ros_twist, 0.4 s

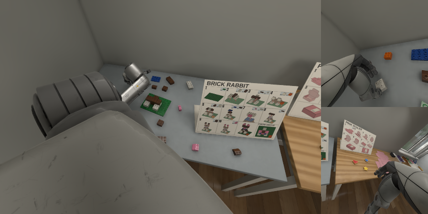R 588 -381 355, 0 0 -100, 100 -2 0, 104, tips 9 -10 133, 25 112 135, 7 113 135, -11 113 131. L 332 711 54, 0 0 -100, -4 -100 0, 42, tips 14 -22 134, 25 -80 135, 6 -80 135, -11 -44 71. Base. Head 55 55. Camera 95 60 766, 33 47 -82, 82 -57 0

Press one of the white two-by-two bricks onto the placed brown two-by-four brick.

right_twist: {linear: {x: 0.000, y: 0.000, z: 0.000}, angular: {x: 0.00, y: 0.00, z: 0.00}}
right_gripper: {position: 0.104}
right_thumb: {thumb_x: 0.000, thumb_y: 0.000, thumb_z: 0.000}
right_index: {index_x: 0.000, index_y: 0.000, index_z: 0.000}
right_middle: {middle_x: 0.000, middle_y: 0.000, middle_z: 0.000}
right_ring: {ring_x: 0.000, ring_y: 0.000, ring_z: 0.000}
left_twist: {linear: {x: 0.000, y: 0.000, z: -0.046}, angular: {x: 0.00, y: 0.00, z: 0.01}}
left_gripper: {position: 0.042}
left_thumb: {thumb_x: 0.000, thumb_y: 0.000, thumb_z: 0.000}
left_index: {index_x: 0.000, index_y: 0.000, index_z: 0.000}
left_middle: {middle_x: 0.000, middle_y: 0.000, middle_z: 0.000}
left_ring: {ring_x: 0.000, ring_y: 0.000, ring_z: 0.000}
cmd_vel: {linear: {x: 0.000, y: 0.000}, angular: {z: 0.000}}
head: {pan: 0.00, tilt: 0.00}
